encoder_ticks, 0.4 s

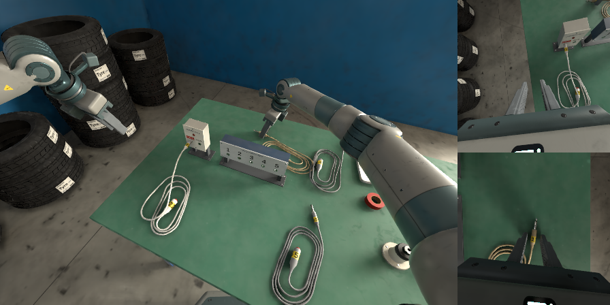R joints 71 20 -74 46 -102 72 -32, 818 -186 17, 13 20 -97, 82 -57 -1, 34. L joints 81 62 -72 116 -101 85 27, 610 338 244, 33 -9 -94, -43 -90 -7, 34. Torso joints 780. Base. Camera 136 0 653, 66 -2 -75, -3 -100 0
2852,2271,1208,2577,887,2868,1686,34,2975,2758,1233,3372,894,3021,2350,34,780,0,0,2048

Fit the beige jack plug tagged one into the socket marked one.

2850,2266,1207,2566,886,2864,1685,0,2976,2757,1233,3372,894,3021,2352,34,780,0,0,2048
